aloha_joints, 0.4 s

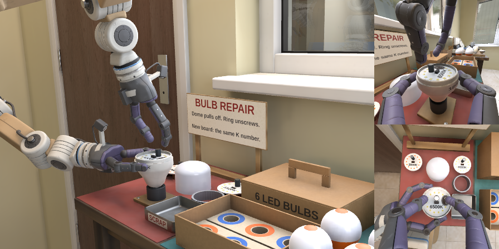R joints 109 14 -110 104 -69 -7 -97, 450 -128 141, 34 3 -94, 11 -99 1, 36, tips 0 -26 146, 0 26 147. L joints 37 10 -85 76 21 4 130, 438 -125 93, 53 -85 0, -85 -53 0, 76, tips 0 48 146, 0 -44 146. Torso joints 479. Base. Camera -3 -913 361, 55 81 -21, 82 -57 -4
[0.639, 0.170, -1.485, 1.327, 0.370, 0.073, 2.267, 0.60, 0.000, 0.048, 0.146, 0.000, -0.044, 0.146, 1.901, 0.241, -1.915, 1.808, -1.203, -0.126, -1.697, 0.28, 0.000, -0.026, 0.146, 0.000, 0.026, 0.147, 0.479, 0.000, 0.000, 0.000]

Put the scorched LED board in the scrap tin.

[0.638, 0.170, -1.485, 1.328, 0.370, 0.073, 2.268, 0.48, 0.000, -0.004, 0.128, 0.000, 0.025, 0.108, 1.901, 0.242, -1.916, 1.801, -1.201, -0.123, -1.704, 0.28, 0.000, -0.026, 0.146, 0.000, 0.026, 0.146, 0.479, 0.000, 0.000, 0.000]
